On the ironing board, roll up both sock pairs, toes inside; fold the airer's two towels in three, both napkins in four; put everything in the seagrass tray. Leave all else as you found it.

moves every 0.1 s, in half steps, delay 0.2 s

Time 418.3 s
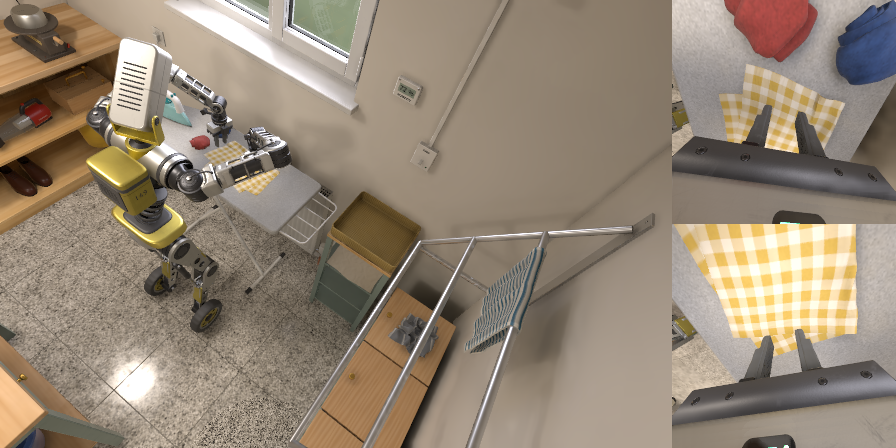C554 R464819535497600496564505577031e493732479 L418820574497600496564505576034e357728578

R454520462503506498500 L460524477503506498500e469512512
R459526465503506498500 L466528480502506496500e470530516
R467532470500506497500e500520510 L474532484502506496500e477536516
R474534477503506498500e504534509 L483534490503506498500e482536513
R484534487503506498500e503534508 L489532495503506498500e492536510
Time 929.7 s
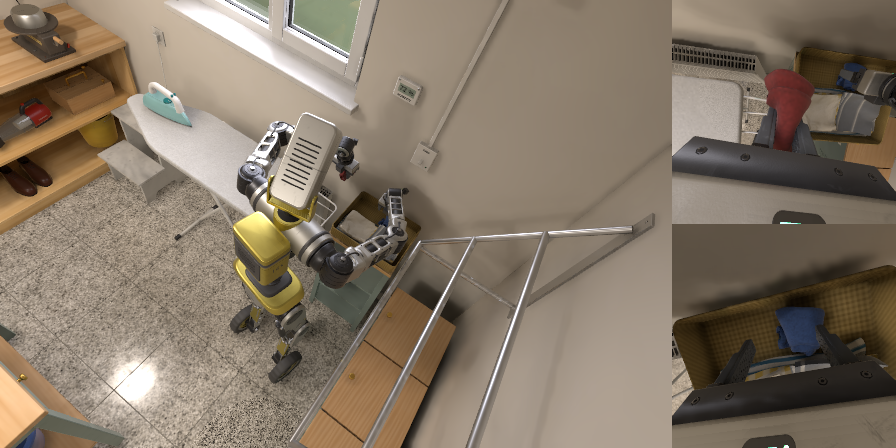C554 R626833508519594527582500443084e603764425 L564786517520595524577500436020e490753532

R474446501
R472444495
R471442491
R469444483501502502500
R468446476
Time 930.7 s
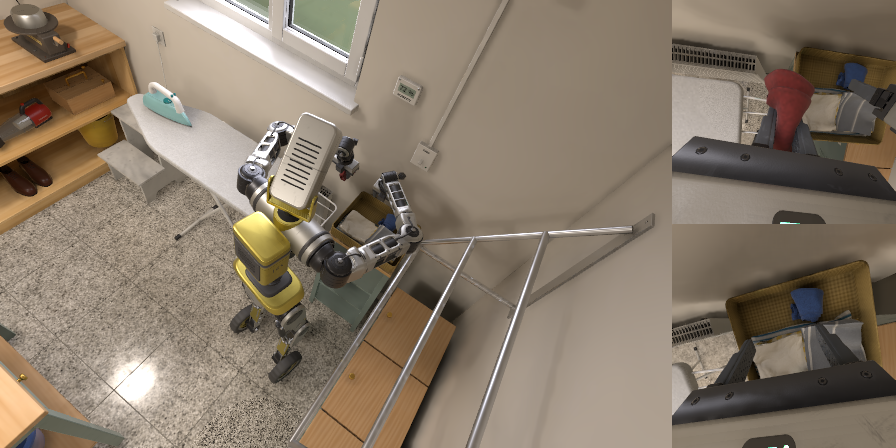C554 R611805502519594527581500442084e612749416 L564786517520595524577500436020e490753532

R479470446 L503500500
R483476444 L511506502
R485478444 L522514504502498499500
R489482446500502500500 L533522506502496499500
R489484449 L539526507502496499500
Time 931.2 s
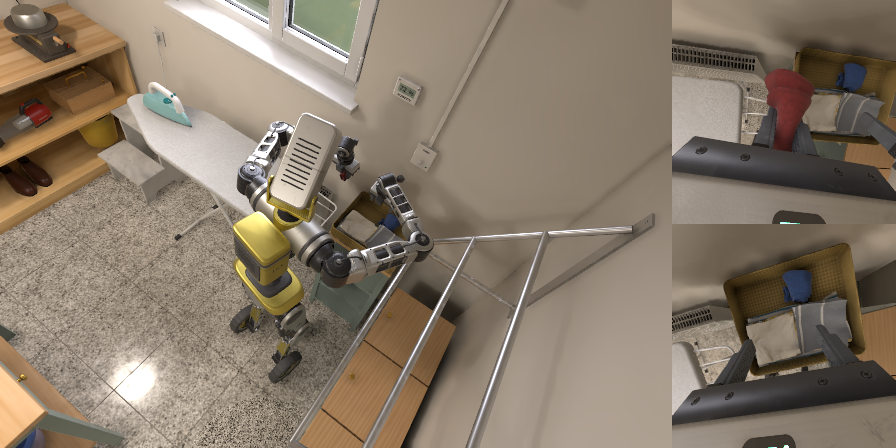C554 R605796488519595527581500441084e617743405 L565786517520595524577500436020e490753531

R492488450 L543530506
R493490456 L546536507502498499500
R496496473 L549542507502496499500
R499498491 L550546509
L550550509502498499500
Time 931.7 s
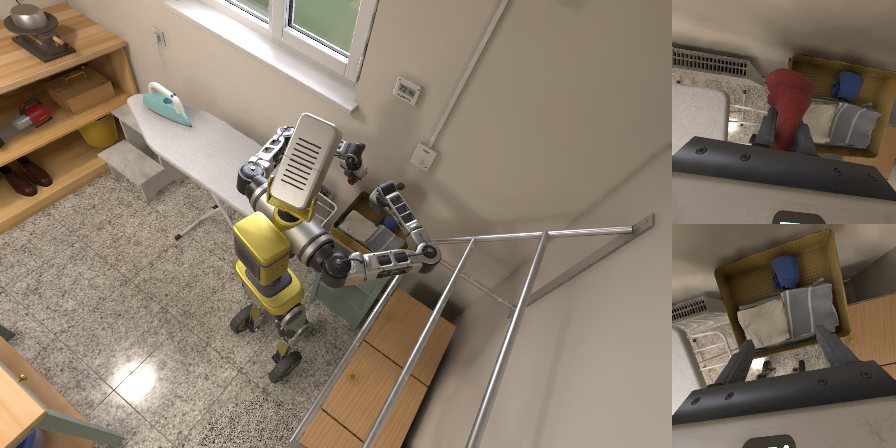C554 R603792475519594527580500441084e620742393 L576794519520595525579500439020e498756529

L549554507502498499500
L548558506502496499500
L545560508
L541564506500498497500
L538564505500498497500
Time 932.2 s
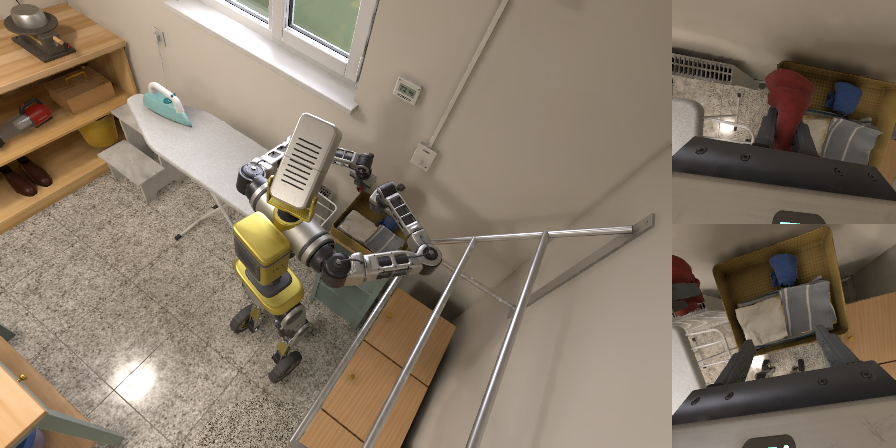C554 R603791473519595526580500440084e620741392 L589807521519594527581500441020e508761523

L535564505502498499500
L531562505502498499500
L527560503
L521558502
L518552502
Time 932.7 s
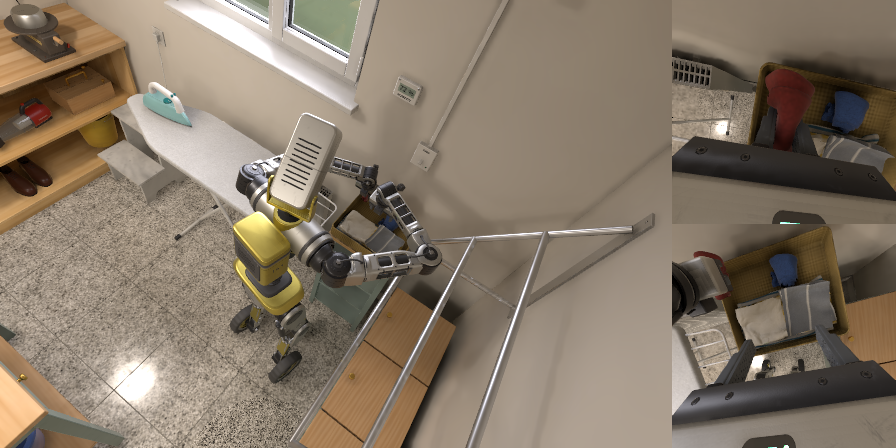C554 R603791474519595526580500441084e620741392 L599825523519594528582500443020e516768515

L516546501
L513540501
L510532500
L504518499
L502506499
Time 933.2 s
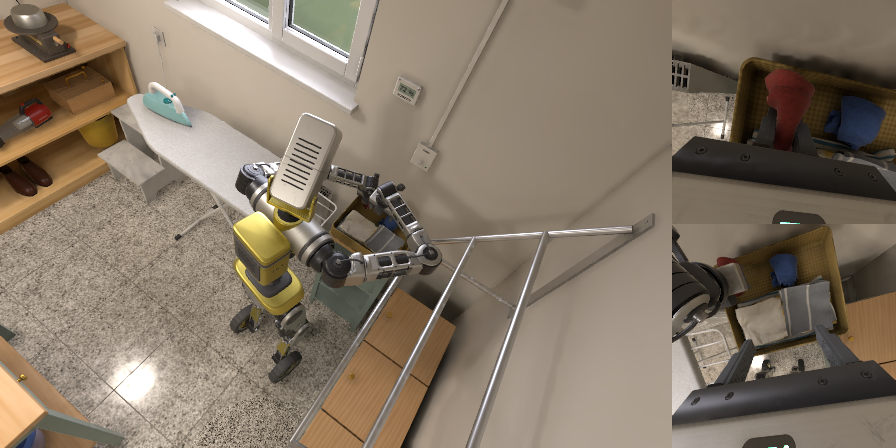C554 R603791474519595526580500441084e620741393 L603838523519594528582500443020e522773508

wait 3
L500500500
L503506498
L507512495
L510518493502502499500
L510520490
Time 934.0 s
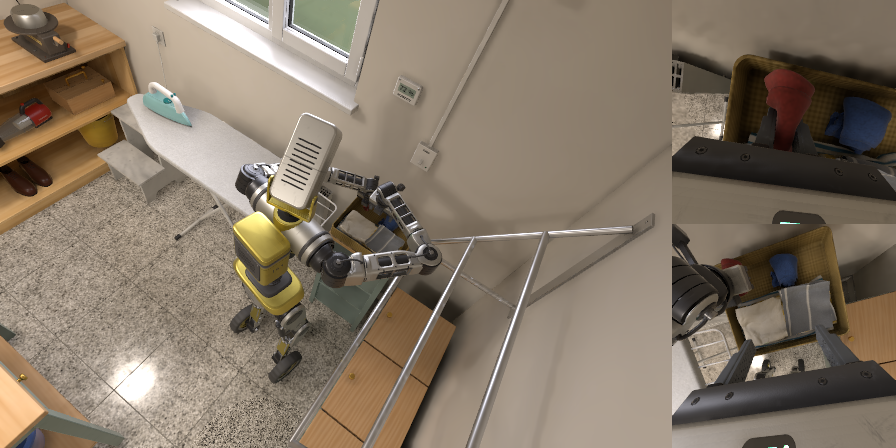C554 R603791474519595526580500441084e620741392 L604841523520594528582500443020e523774506

L512524489502502499500
L516524489502502499500
L516522489502502499500
L515520490502502499500
L513516491502502499500
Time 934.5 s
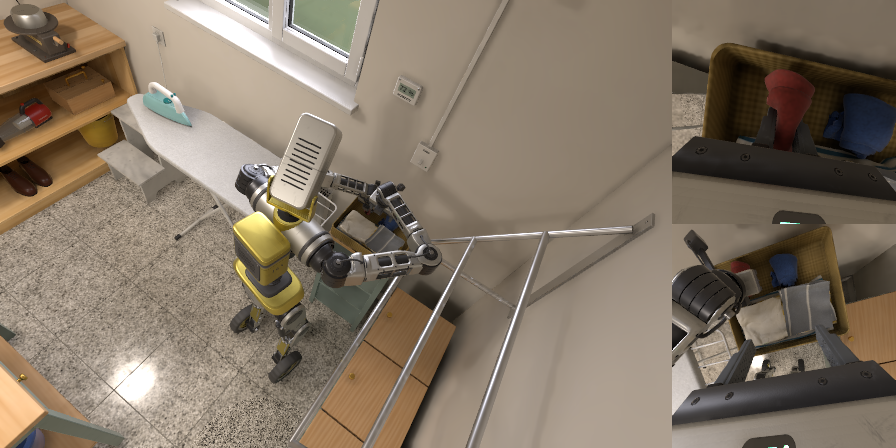C554 R603791474519595526580500440084e620741392 L607847521521593529581500442020e526776500

L510512490502502499500
L505506494502502499500
L502504499
hold
hold
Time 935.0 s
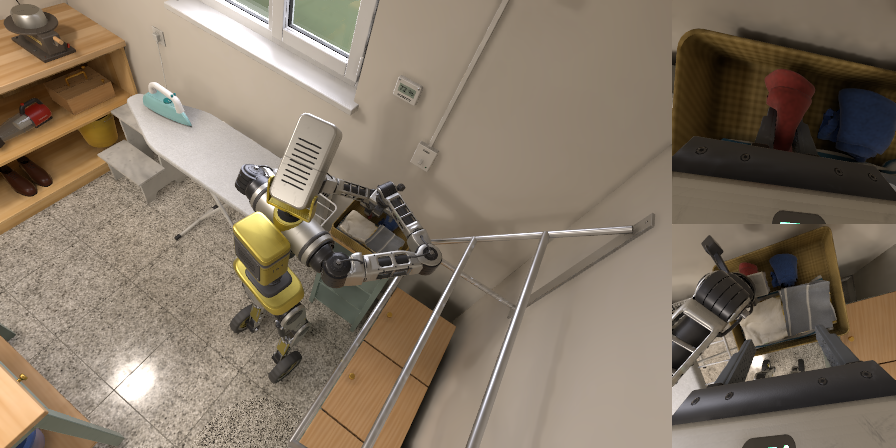C554 R603791473519595526580500441084e620741392 L610850518522593530580500441020e530777494

L497502502500500500508
L493502505500500500518
L490502507
L490500507500500500510
L490498507
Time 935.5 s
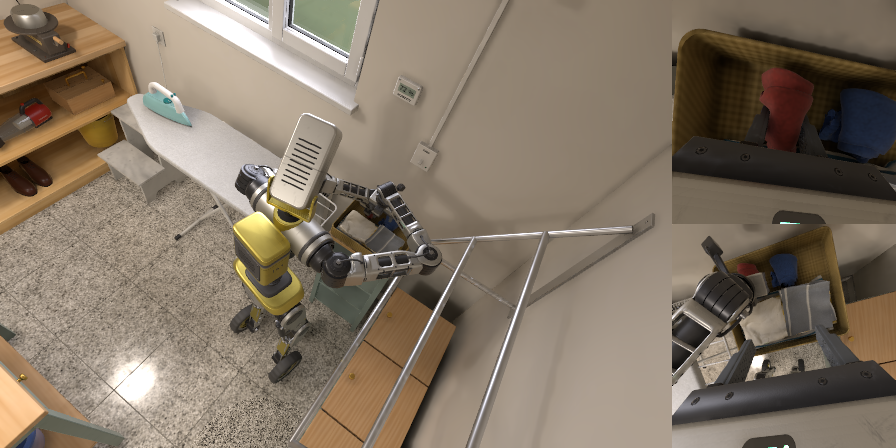C554 R603791474519595526580500441084e620741392 L610851519522593530580500441038e529777495

L490498507500500500510
L490500507
L490500507500500500510
L492500506
L491500509500500500510
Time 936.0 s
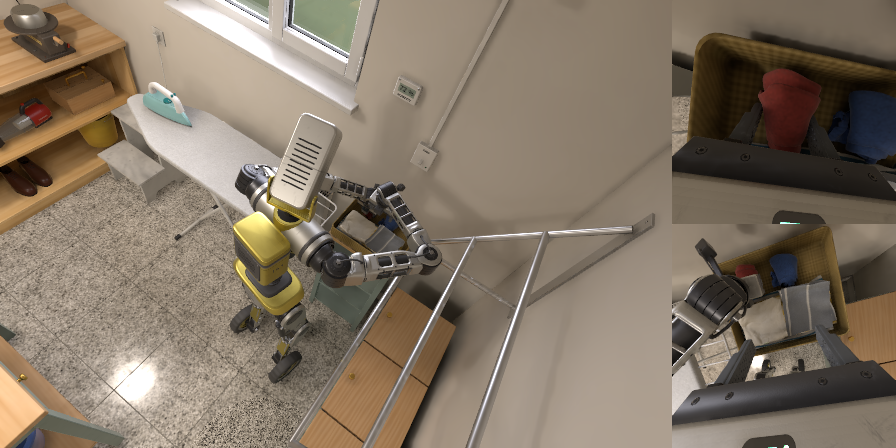C554 R603791474519595526580500441084e620741392 L607850521522593530580500441058e526778499

L492500506
L490500507500500500504
L492500506
L495500503
hold
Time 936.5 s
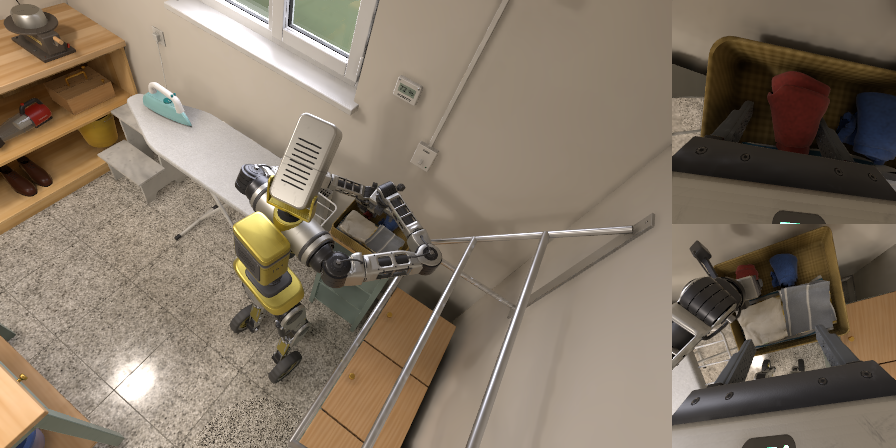C554 R603791474519595526580500441084e620741392 L605850522522593530580500440082e524778503

hold
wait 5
L498496501500500500497
L497490502500500500493
L495484503
L497480502500500500495
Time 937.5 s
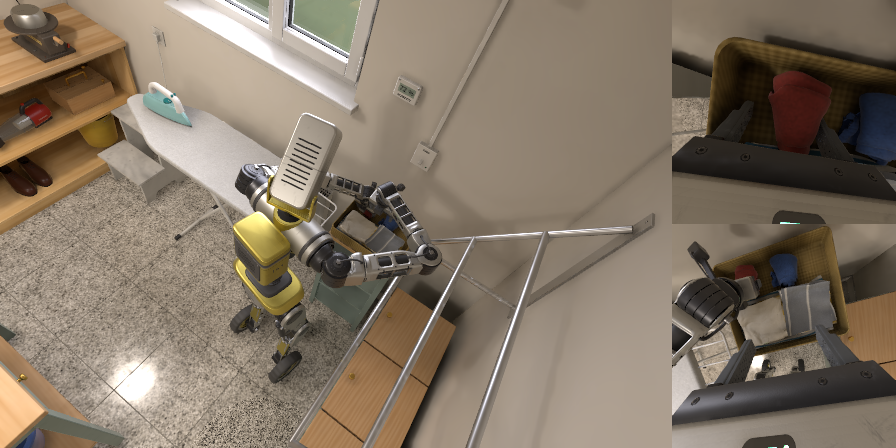C554 R603791474519595526580500441084e620741392 L604850523522593530580500440079e523778503

L497476502
L495472503500500500496
L495470503
L497468502
L498466501
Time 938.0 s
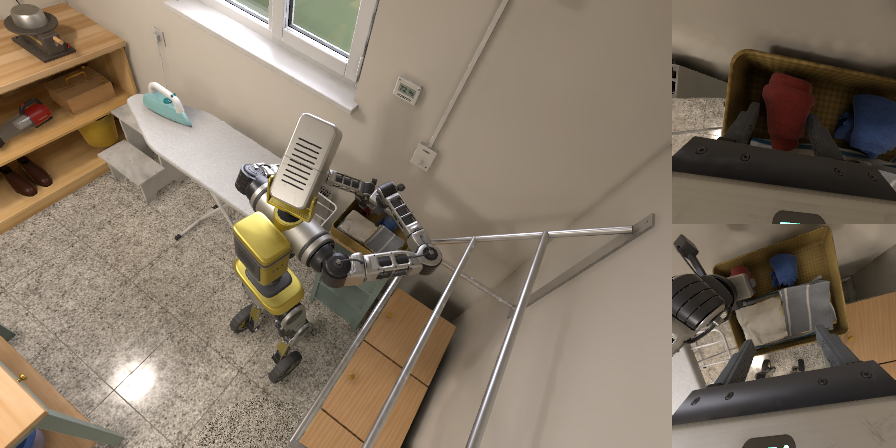C554 R603791474519595526580500441084e620741392 L603844524522593530580500440066e521776507

L498462501
L493456500
L486452498498500501500
L479446495
L474440494498500501500
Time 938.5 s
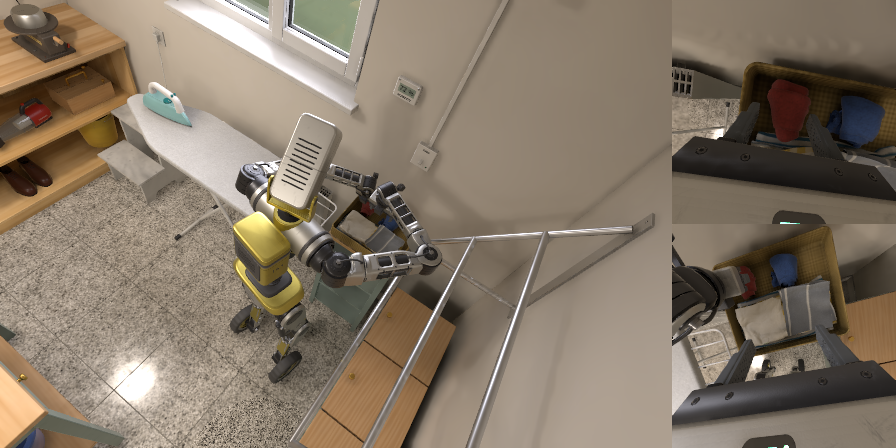C554 R603791474519595526580500441084e620741392 L602835524522593530580500440066e518772512

L467438491
L459436490498500501504
L449438487
L444438486497500502504
L440442484
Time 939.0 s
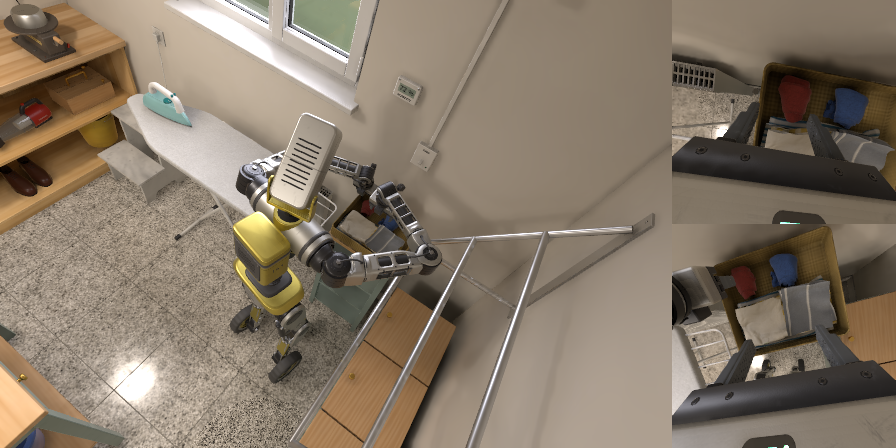C554 R603791474519595526580500441084e620741392 L594819522522593529580500440070e511766520

L436446481498500501504
L432452479500500503500
L430454480498498504504
L431458482
L433462481498500501504
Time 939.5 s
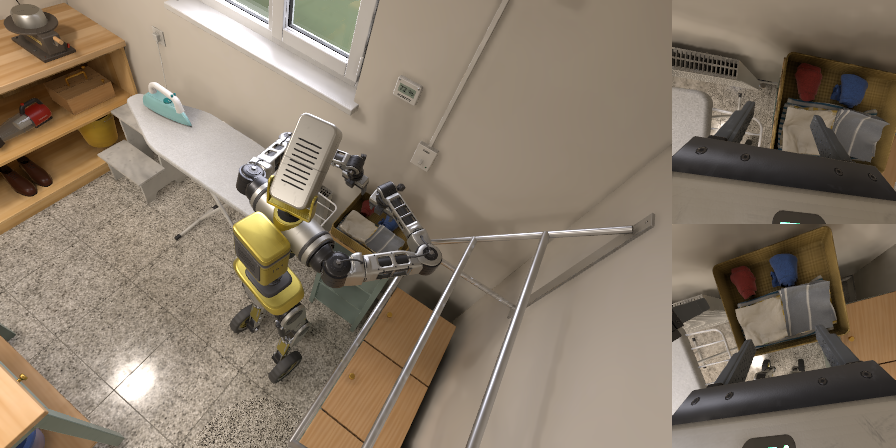C554 R603791474519595526580500441084e620741392 L578804517521594528580500440078e499761527

L436468481
L439472482497500502504
L445476485
L454480486e471478508
L473488492e482478505
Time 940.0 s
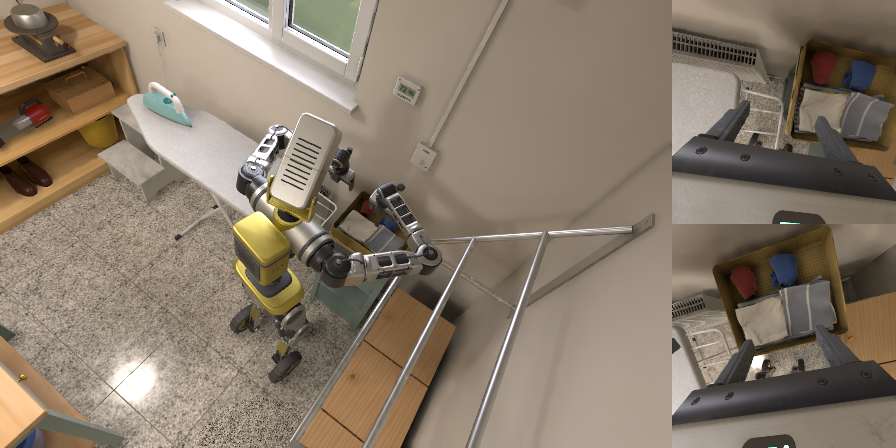C554 R603791474519595526580500441084e620741392 L560794512520594527580500440090e488758532

L490496497
hold
hold
hold
R500500500
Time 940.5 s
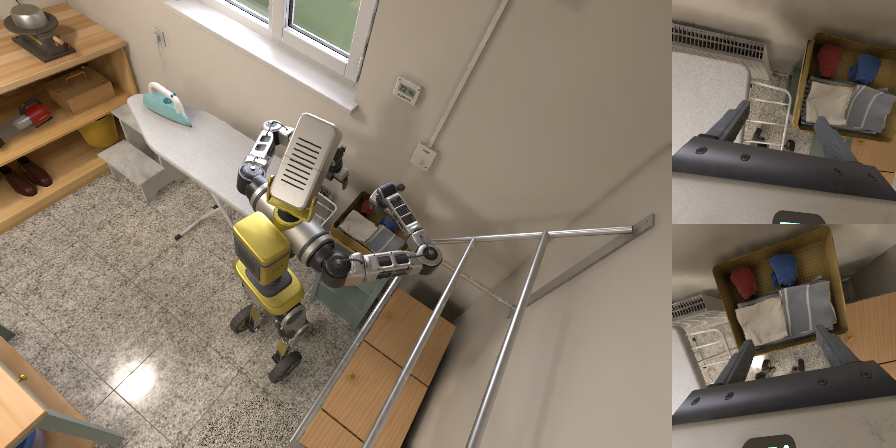C554 R603791474519595526580500440084e620741392 L554791510520594526580500441090e483754533

hold
hold
hold
hold
hold
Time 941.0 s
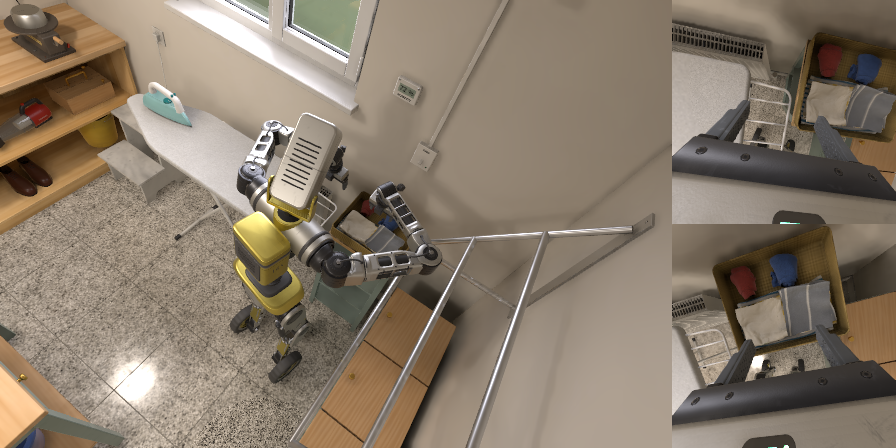C554 R603791474519595526580500441084e620741392 L554791510520594526580500441090e483754533

hold
hold
hold
hold
hold
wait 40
done
